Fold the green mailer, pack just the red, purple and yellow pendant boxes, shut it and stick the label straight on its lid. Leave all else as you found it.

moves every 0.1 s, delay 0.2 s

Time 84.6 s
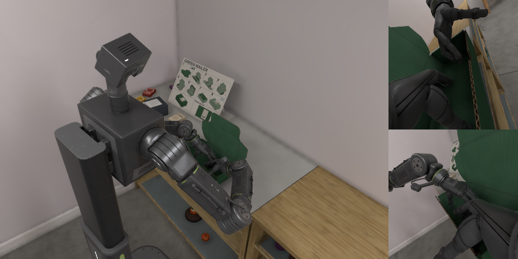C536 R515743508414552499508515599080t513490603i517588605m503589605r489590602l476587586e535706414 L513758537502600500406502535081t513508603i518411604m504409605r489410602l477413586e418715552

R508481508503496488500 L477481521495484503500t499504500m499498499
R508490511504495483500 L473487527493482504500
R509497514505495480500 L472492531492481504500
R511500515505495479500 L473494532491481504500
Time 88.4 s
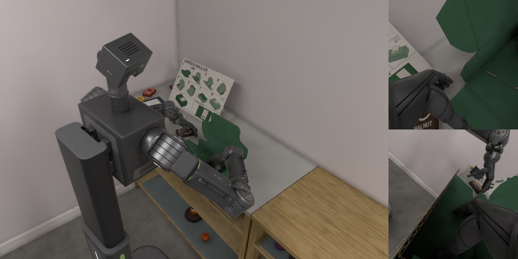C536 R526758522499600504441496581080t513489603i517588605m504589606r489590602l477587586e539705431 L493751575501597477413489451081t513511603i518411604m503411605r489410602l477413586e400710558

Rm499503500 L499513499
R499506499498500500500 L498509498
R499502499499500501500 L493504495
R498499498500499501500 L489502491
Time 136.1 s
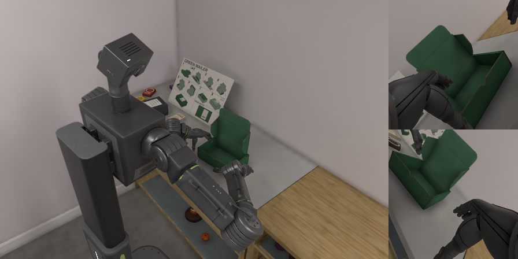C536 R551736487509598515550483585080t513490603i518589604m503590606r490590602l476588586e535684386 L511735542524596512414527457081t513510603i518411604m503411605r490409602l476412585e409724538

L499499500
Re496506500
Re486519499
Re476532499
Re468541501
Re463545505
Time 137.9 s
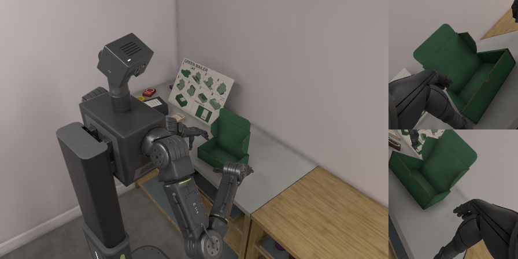C536 R551736487508598515549483585080t513490603i518589604m503590606r490590602l476588586e508714393 L505733544526596514417529453081t513510603i518411604m503411605r490409602l476412585e405724538

L460491517503489496500
L474494511502492498500
L488497505501496499500
hold
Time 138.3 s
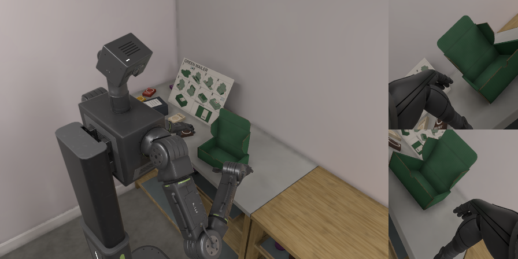C536 R550736487509598515549483585080t513490603i518589604m503590606r490590602l476588586e508714393 L490730551528594521426535443081t513510603i518411604m503411605r490409602l476412585e390722537

hold
hold
hold
L498499501
L498496508500498499500e500501497
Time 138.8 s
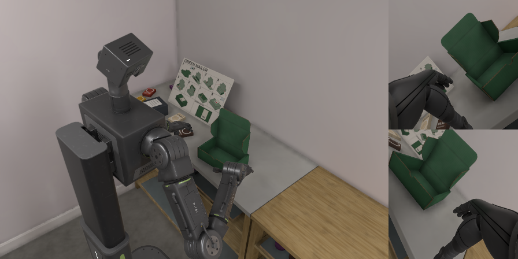C536 R551736487509598515549483585080t513490603i518589604m503590606r490590602l476588586e508714393 L488729552528593522427536441081t513510603i518411604m503411605r490409602l476412585e387721537

L495492519500495498500e500503492
L490489534500491497500e500506485
L481487548501488497500e499508479
L469487560501484497500e499509473
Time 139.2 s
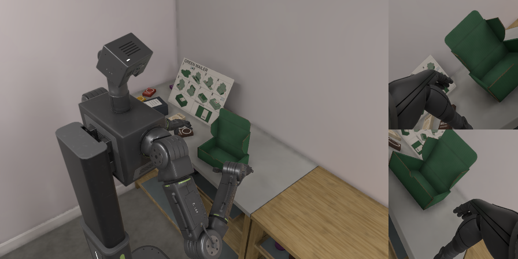C536 R551736487509598515549483585080t513490603i518589604m503590606r490590602l476588586e508714393 L487728556529593523430537439081t513510603i518411604m503411605r490409602l476412585e388722536

L454489566501481498500e498509469
L440494566501479499500e497508466
L430500561501478501500e497507465
L426504551501479503500e497506466
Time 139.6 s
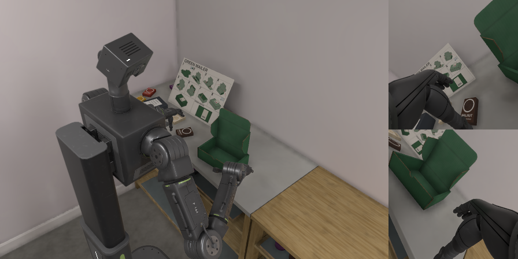C536 R551736487509598515549483585080t513490603i518589604m503590606r490590602l476588586e508714393 L476723577527592528444539426081t513510603i518411604m503411605r490409602l476412585e387724528

L430506539500482504500e498504471
L442506526500486503500e498502477
L461504515501490502500e499501485
L480502507501495502500e500501492
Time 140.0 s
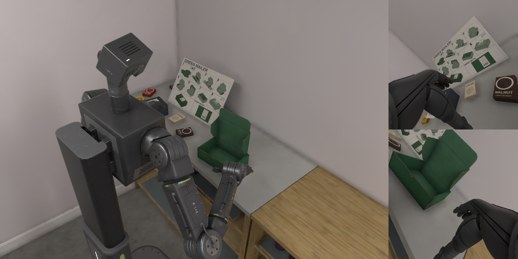C536 R550736487509598515549483585080t513490603i518589604m503590606r490590602l476588586e508714393 L451725595517593533462538415081t513510603i518411604m503411605r490409602l476412585e385726517

Le501501497
hold
hold
hold
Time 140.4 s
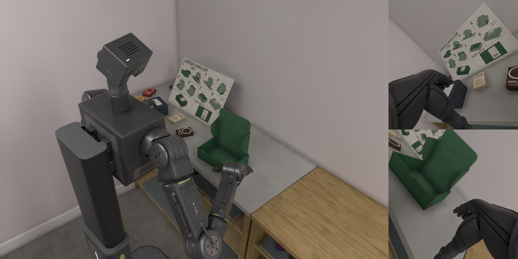C536 R550736487509598515549483585080t513490603i518589604m503590606r490590602l476588586e508714393 L444726598514593535466537414081t513510603i518411604m503411605r490409602l476412585e385727513

hold
hold
L500499499
hold
hold
L500500499
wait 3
B500505496
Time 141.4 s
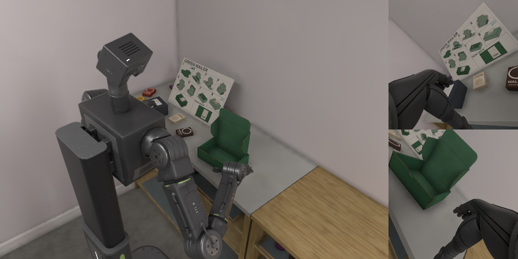C536 R550736487509598515549483585080t513490603i518589604m503590606r490590602l476588586e508714393 L444725598513593535466537414081t513510603i518411604m503411605r490409602l476412585e385727513

B500513489
B500523482
B501532476
B501540469
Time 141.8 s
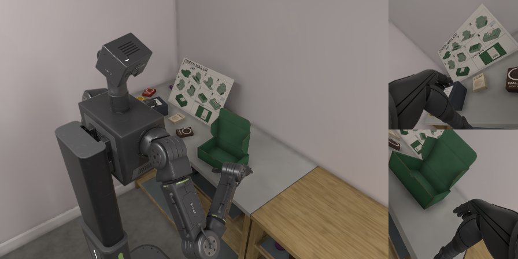C536 R549737486509598515551483584080t513490603i518589604m503590606r490590602l476588586e506714393 L446725599514593535464538414081t513510603i518411604m503411605r490409602l476412585e384727515

B502546463
B502552458
B502558454
B502562451
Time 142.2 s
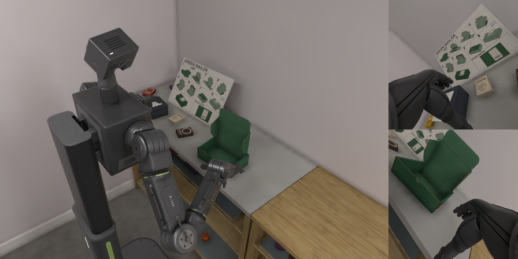C536 R539736489510598514559482579080t513490603i518589604m503590606r490590602l476588586e489714399 L447725611517593533456537418081t513510603i518411604m503411605r490409602l476412585e378727531

B503565448
B504567447
B504568446
B503568446
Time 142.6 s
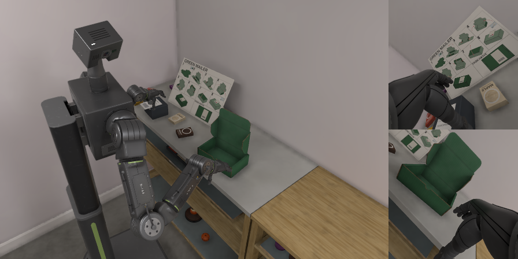C536 R524736493512598512570482569080t513490603i518589604m503590606r490590602l476588586e463714411 L452725628522593530445537426081t513510603i518411604m503411605r490409602l476412585e373727558

B503566448
B503563450
B503558454
B502553458
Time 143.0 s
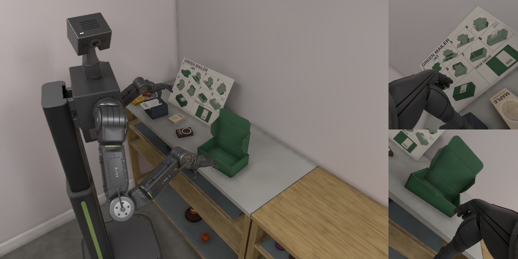C536 R510736500514598510580482557080t513490603i518589604m503590606r490590602l476588586e436714429 L460726645527593526434537435081t513510603i518411604m503411605r490409602l476412585e371727588

B501547463
B501540468
B501532474
B501523481
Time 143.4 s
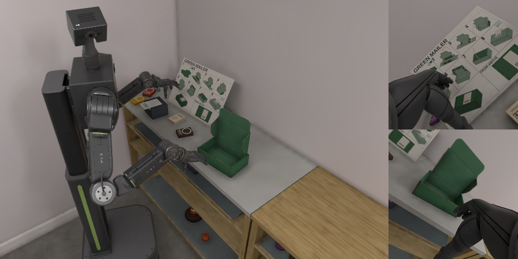C536 R500736507515598508587483547080t513490603i518589604m503590606r490590602l476588586e417714446 L468726657530593523426537444081t513510603i518411604m503411605r490409602l476412585e373727613

B500515488
hold
hold
hold
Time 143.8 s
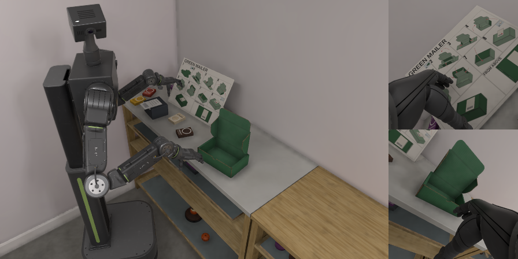C536 R497736510516598507589483542080t513490603i518589604m503590606r490590602l476588586e409714455 L472726661531593521423537448081t513510603i518411604m503411605r490409602l476412585e375727624

L499499499
hold
hold
hold
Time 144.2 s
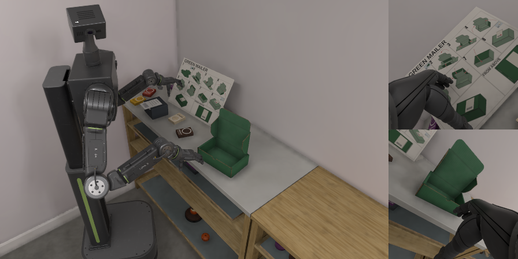C536 R497736509516598508589483542080t513490603i518589604m503590606r490590602l476588586e409714455 L472725660531593521423537448081t513510603i518411604m503411605r490409602l476412585e375727624

hold
hold
Lt500501500i500499500
Lt500506498i500493497m500496498r499499499l500499500
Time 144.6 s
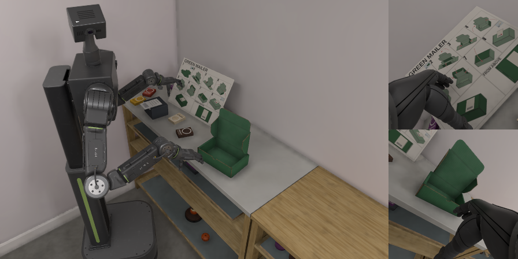C536 R497736509516598508589483542080t513490603i518589604m503590606r490590602l476588586e409714455 L472725661531593521423537448081t513510603i518411604m503411605r490409602l476412585e375727624

Lt500513493i500485492m500489494r499493496l500496498
Lt498517489i500483489m500483489r500487492l499490493
Lt499515488i500485489m500483488r500486491l499488490
Lt500509492i500489490r500487490l499488488
Li500492492
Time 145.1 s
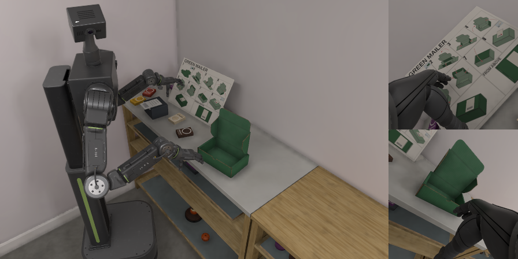C536 R497736509516598508589483542080t513490603i518589604m503590606r490590602l476588586e409714455 L472725661531593521423537448081t513521598i518400599m503401600r489403598l476408583e375727624

Lt501502498r500495495
Li500499498l499497496
L497500504500498500500t500494505i500511508m500506505r500506505l501505505
L493500511500495500500t500489509i500513510m500512509r500511509
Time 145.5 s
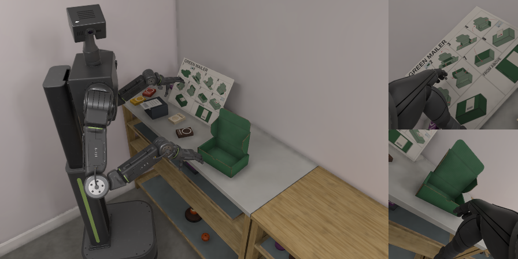C536 R497736509516598508589483542080t513490603i518589604m503590606r490590602l476588586e409714455 L472725661531593521423537448081t512530590i518389590m503390591r489390589l475398574e375727624

L487500523500490500500i500509507m500509507r500508507l501502502
L481500535500485500500t500493504i500503501m500502500r500505504l500501501
L476500545500480500500t500505495i500502501m500502501l500501501
L473501550499478500500t500502498i500502501m500503502r500503502
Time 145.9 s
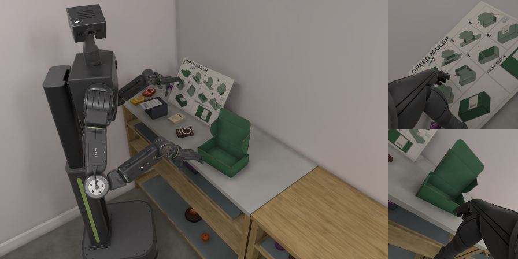C536 R497736509516598508589483542080t513490603i518589604m503590606r490590602l476588586e409714455 L470726664529593523426537443081t513522597i518400598m503399599r489398595l477403579e375727624

L472501552499477500500r500502501
L472501552500476501500
L472500552500476501500t500497502
L472501552500477501500t500489505i500506503m500504501e514499511
